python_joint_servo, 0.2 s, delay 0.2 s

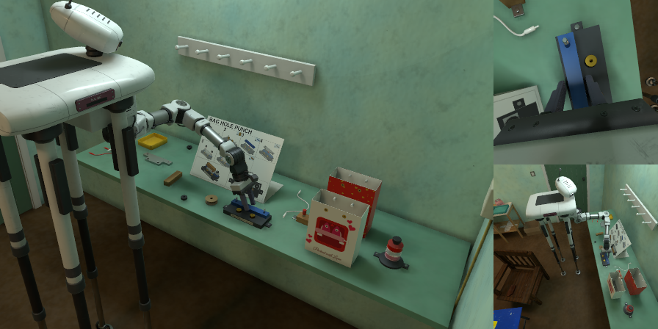R joints -9 84 106 113 109 57 -18, 533 -407 806, 0 -37 -93, -100 2 0, 38. Torso joints 664. Base. Camera -726 -1129 1834, 75 44 -50, 53 -85 4
arm.servo_j([-0.155, 1.469, 1.853, 1.971, 1.899, 0.991, -0.312])
arm.gripper.move(0.038)
torso.move(0.664)
base.move(0.000, 0.000, 0.000)

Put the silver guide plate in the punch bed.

arm.servo_j([-0.284, 1.619, 1.832, 2.182, 1.963, 1.105, -0.401])
